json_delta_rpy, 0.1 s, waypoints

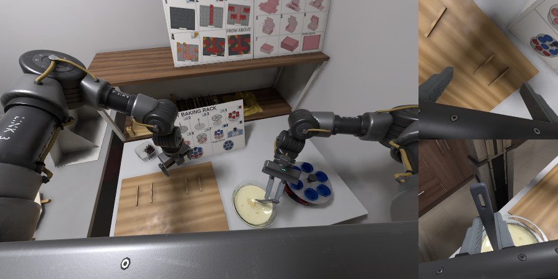R 251 -229 986, -77 37 -52, 44 90 0, 20. L 420 120 933, 0 0 -100, 65 -76 0, 110. Base. Head -3 53. Camera 124 -5 1509, 60 -3 -80, -4 -100 0

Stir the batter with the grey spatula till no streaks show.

{"right": {"position": {"x": 25.4, "y": 52.3, "z": 0.9}, "rotation": {"roll": -0.4, "pitch": -0.7, "yaw": 0.8}, "grip": 0.00}, "left": {"position": {"x": 0.4, "y": 0.7, "z": -0.3}, "rotation": {"roll": 0.0, "pitch": 0.4, "yaw": 0.1}}, "base": {"forward": 0.4, "left": 0.0, "turn_left": 0.0}, "head": {"pan": 0.3, "tilt": -0.4}}
